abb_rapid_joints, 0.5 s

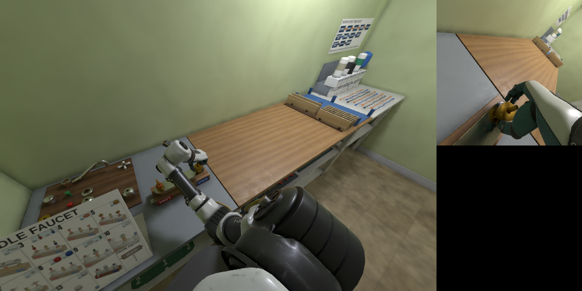R joints 20 4 93 -34 -105 72, 454 -358 103, 0 0 -100, 9 -100 0, 44, tips 15 17 124, 24 75 125, 6 76 125, -10 43 57, -22 42 51. Torso joints 440. Base. Head -48 42. Camera 49 -66 689, 50 -55 -67, -74 -67 0
MoveAbsJ [20.2,3.9,93.1,-34.5,-105.2,72.1], vmax, fine, tool0;
g_MoveTo 43.7;
Set_thumb [14.6,16.7,124.3];
Set_index [23.8,75.2,124.9];
Set_middle [6.0,75.5,125.2];
Set_ring [-10.2,42.7,56.7];
Set_little [-22.0,42.0,51.1];
Set_torso [439.8];
Set_base [0.0,0.0,0.0];
Set_head [-48.0,42.0];

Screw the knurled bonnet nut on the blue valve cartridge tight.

MoveAbsJ [6.7,18.5,112.1,-1.1,-86.5,33.0], vmax, fine, tool0;
g_MoveTo 46.8;
Set_thumb [15.2,16.0,124.3];
Set_index [23.8,77.9,124.9];
Set_middle [6.0,78.1,125.1];
Set_ring [-10.1,41.1,62.9];
Set_little [-21.2,38.7,58.2];
Set_head [-47.8,42.0];
